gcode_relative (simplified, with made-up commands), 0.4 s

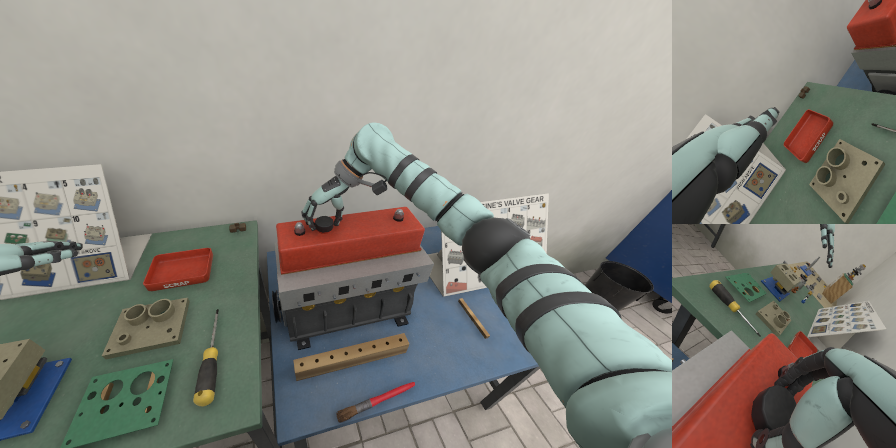R 587 -120 1045, 0 1 -100, 4 100 1, 42, tips 13 12 105, 20 67 106, 5 67 105. L 438 325 1106, -1 1 -100, -98 21 1, 25, tips 46 -87 63, 22 -120 81, 4 -129 86. Base. Head -14 33. Camera 129 -21 1417, 75 -21 -62, -25 -97 2

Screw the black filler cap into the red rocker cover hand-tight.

T1 G91 G1 X0.4 Y0.6 Z-0.1 A-0.3 B0.3 C-27.8 S23.0
T1 M100 (thumb) 0.4 12.3 -2.9
T1 M100 (index) -0.4 -5.7 -1.4
T1 M100 (middle) -0.2 -5.8 -2.3
T2 G91 G1 X-0.4 Y0.2 Z0.1 A0.0 B0.0 C0.0 S24.4
